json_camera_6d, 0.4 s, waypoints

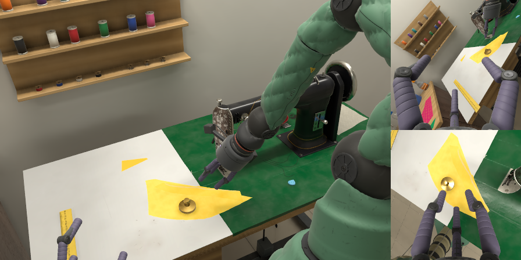R 43 132 1005, -48 61 63, 17 -64 75, 44. L -181 201 643, 14 -52 84, 96 29 1, 102. Camera 793, -6 -81 -58
{"right": {"position": [0.043, 0.132, 1.005], "rotation": [-0.860, -0.469, -0.200, 0.172, -0.637, 0.752], "gripper": 0.044}, "left": {"position": [-0.181, 0.201, 0.643], "rotation": [0.249, -0.805, -0.538, 0.958, 0.286, 0.014], "gripper": 0.102}}

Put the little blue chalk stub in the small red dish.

{"right": {"position": [0.111, 0.107, 1.010], "rotation": [-0.963, -0.023, -0.269, -0.116, -0.864, 0.490], "gripper": 0.044}, "left": {"position": [-0.181, 0.201, 0.642], "rotation": [0.250, -0.805, -0.538, 0.958, 0.286, 0.016], "gripper": 0.102}}
